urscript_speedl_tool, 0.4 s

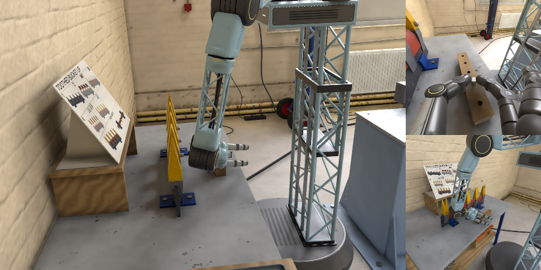R 29 588 1266, 17 38 91, 98 5 -20, 8, tips 0 -16 175, 30 109 169, 0 15 177, -30 109 169. Camera 660, -2 37 93, 100 4 0

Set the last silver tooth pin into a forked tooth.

speedl(in_tool([0.059, -0.003, -0.024, 0.00, 0.00, 0.00]), a=5)
rq_move(255)
set_thumb([0.000, 0.000, 0.000])
set_index([0.000, -0.022, 0.014])
set_middle([0.000, 0.000, 0.000])
set_ring([0.000, -0.003, 0.002])
